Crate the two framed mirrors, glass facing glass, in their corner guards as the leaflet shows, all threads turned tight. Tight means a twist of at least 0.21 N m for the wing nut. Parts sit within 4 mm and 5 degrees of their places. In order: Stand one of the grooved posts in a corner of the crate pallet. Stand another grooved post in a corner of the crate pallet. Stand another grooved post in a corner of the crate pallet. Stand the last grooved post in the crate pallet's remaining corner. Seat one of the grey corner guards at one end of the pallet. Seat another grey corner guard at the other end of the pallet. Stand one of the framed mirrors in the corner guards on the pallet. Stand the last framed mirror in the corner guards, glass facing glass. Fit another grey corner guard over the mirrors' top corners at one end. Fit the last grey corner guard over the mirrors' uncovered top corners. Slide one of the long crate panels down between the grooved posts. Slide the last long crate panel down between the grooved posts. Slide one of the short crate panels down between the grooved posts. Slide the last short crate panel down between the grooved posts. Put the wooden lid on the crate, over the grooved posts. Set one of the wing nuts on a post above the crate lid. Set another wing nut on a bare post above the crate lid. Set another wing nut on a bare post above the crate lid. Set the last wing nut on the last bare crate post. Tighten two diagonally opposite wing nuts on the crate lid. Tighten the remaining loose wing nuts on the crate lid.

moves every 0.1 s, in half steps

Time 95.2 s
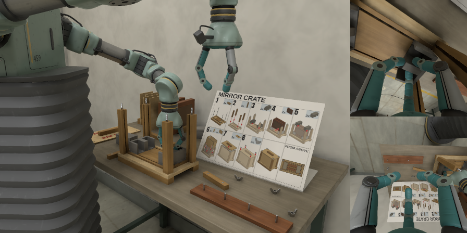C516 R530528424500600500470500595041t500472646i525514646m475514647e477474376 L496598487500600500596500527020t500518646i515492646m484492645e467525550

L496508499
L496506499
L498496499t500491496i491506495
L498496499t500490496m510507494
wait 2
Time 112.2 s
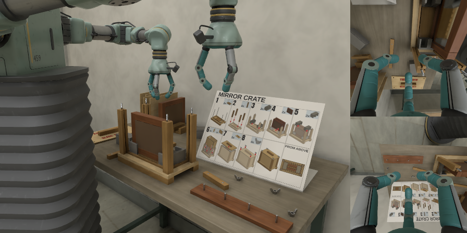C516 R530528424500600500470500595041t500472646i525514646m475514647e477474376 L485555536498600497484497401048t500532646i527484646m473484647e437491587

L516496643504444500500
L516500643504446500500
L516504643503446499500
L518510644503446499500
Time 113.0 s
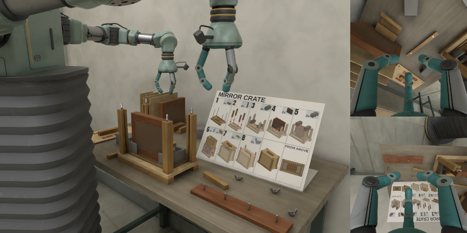C516 R530528424500600500470500595041t500472646i525514646m475514647e477474376 L493559587499600499550499413048t500532646i527484646m473484647e423492593

L516524632503448497500
L514522621503454497500
L511518596503462499500
L509512567503472499500
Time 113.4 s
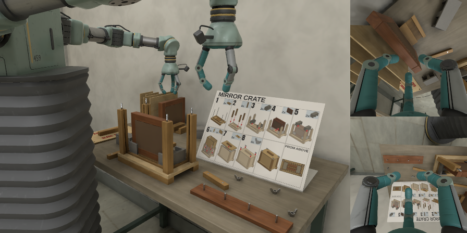C516 R530528424500600500470500595041t500472646i525514646m475514647e477474376 L495564610500600499573500432048t500532646i527484646m473484647e427494592

L507506539503484499500
L502500518503492499500
hold
hold
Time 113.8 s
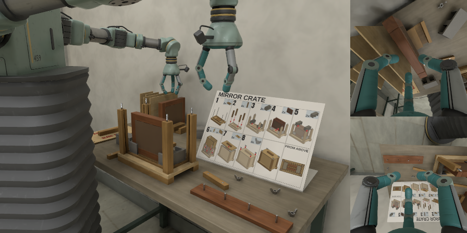C516 R530528424500600500470500595041t500472646i525514646m475514647e477474376 L497565615500600500578500438048t500532646i527484646m473484647e430495590

hold
L496514499t500502500i502499500m498499500
L496530499
L495548496
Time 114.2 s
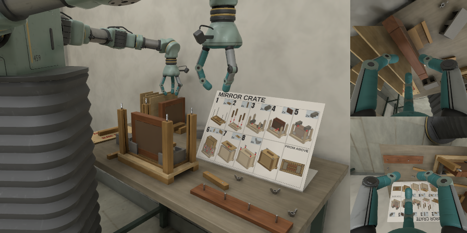C516 R530528424500600500470500595041t500472646i525514646m475514647e477474376 L496567616500600500578500438050t500533646i528483646m471483647e431496590

L497552497
L497546497
L497534497
L497518497
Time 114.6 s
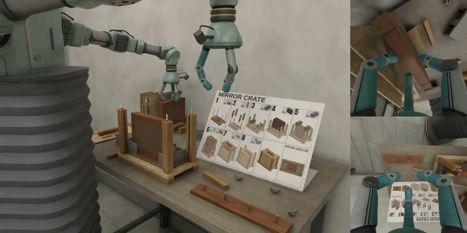C516 R530528424500600500470500595041t500472646i525514646m475514647e477474376 L496576616500600500578500438052t500534646i529483646m471483647e432500589

hold
hold
hold
Lt500496500i497502500m504502500
Lt500488500i490506500m510506500
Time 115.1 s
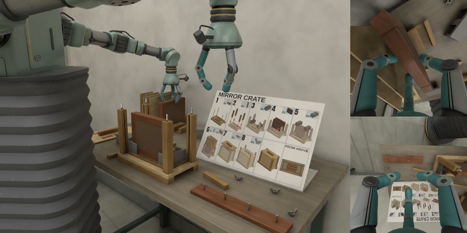C516 R530528424500600500470500595041t500472646i525514646m475514647e477474376 L496577616500600500578500438051t500534646i529483646m471483647e432500589

hold
Lt500496499i494504498m506504498
Lt500491495i488509493m513509493
Lt500483491i481513488m520514487
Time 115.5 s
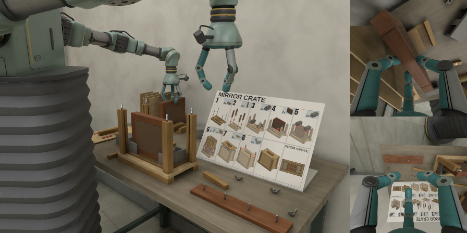C516 R530528424500600500470500595041t500472646i525514646m475514647e477474376 L496577616500600500578500438034t500527646i520487645m480487646e432500589

L497492497t500481491i482513490
L497474497t500478491i487512493m513513493
L495450496t500478490i494512496m506512496
L495424490501496498500t500479491i497513497m503513497
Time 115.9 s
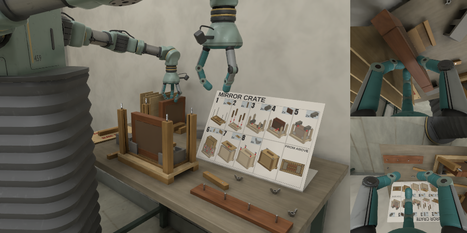C516 R530528424500600500470500595041t500472646i525514646m475514647e477474376 L496575616500600500578500438022t500527646i510489642m490489642e431499590

L494404476501492498500i497514496m503514496
L493392450500478500500t500480492i489511492m511512492
L490384424498466499500
L491380407498458499500
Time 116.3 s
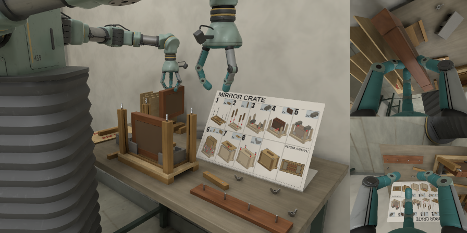C516 R530528424500600500470500595041t500472646i525514646m475514647e477474376 L496558609501600500585500447021t500527646i508489641m491489642e426493592

L489378400500454500500t500479491i493511494m509511493
L489376400499454502500
L487376399499454502500i495511495m506512494e513464494
L488376397497454501500e518464492
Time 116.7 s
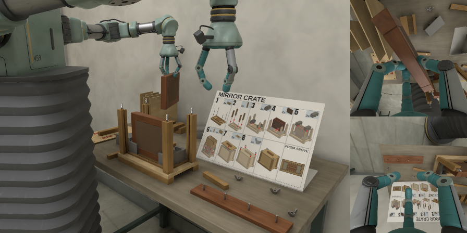C516 R530528424500600500470500595041t500472646i525514646m475514647e477474376 L494537592501600501596499472020t500527646i507489641m493489641e423487593

L488380395498452499500e526460488
L489388389500450500500
L489400378499450502500
L485422364499450502500i496512495m505513494
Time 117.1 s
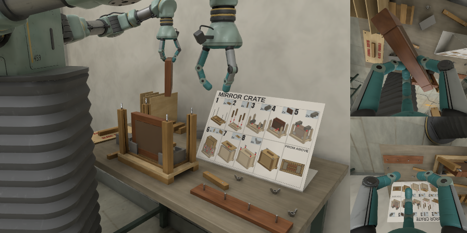C516 R530528424500600500470500595041t500472646i525514646m475514647e477474376 L492518573501600501600499502020t500527646i507489641m492489641e427481591

L484444355497452501500
L484468351500452500500
L483482346500452500500e575494460
L483492346500452500500e582496452
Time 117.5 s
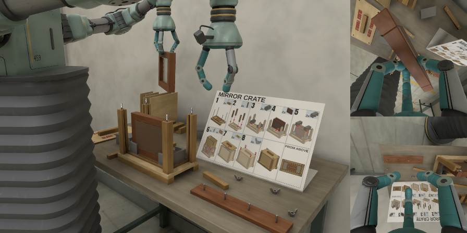C516 R530528424500600500470500595041t500472646i525514646m475514647e477474376 L490512548501600501595499531020t500527647i507489641m492489641e437478586

L482494344497452501500i497513495m505514494e587500445
L482494345497454501500e594500433
L483496346497454501500e598502422
L484496355498456499500e594504416
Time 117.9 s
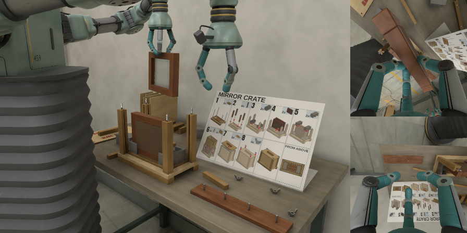C516 R530528424500600500470500595041t500472646i525514646m475514647e477474376 L487512521500600501583500556020t500528647i508490641m493489641e453478576

L485498370498460499500m504514494e583502416
L488508408498472499500e558508438
L491518450500484500500t500478490i498513496m503514495e532514467
L494516481e512514490
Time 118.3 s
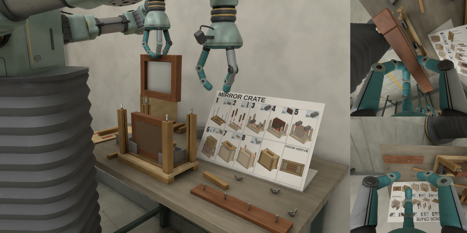C516 R530528424500600500470500595041t500472646i525514646m475514647e477474376 L486514502500600500571500571020t500528647i508490641m492489641e464479564

Le503504497
hold
hold
hold
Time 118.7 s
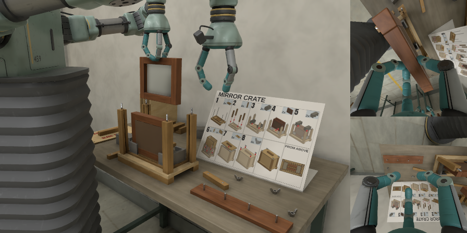C516 R530528424500600500470500595041t500472646i525514646m475514647e477474376 L486515502500600500570500571020t500528647i508490641m492489641e464480564

L498516495503496497500
L497540492506494496500
L497576492i499513496m502515495
L498596495503498497500
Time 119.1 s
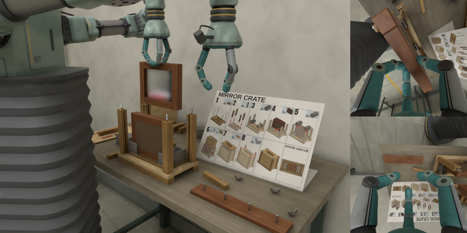C516 R530528424500600500470500595041t500472646i525514646m475514647e477474376 L486522501502600503568497573020t500528647i508490641m492490641e465484564

L498612499
L498616499
L496614499
L494604498i500513497
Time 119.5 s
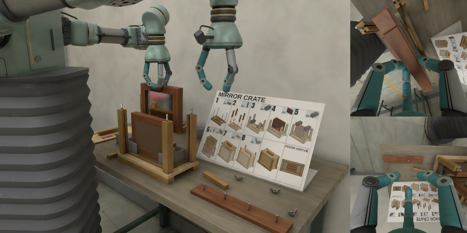C516 R530528424500600500470500595041t500472646i525514646m475514647e477474376 L486543501502600503568496573020t500528647i508490641m492490641e464498565

L494580498
L496554499
L499526497m501515496
hold
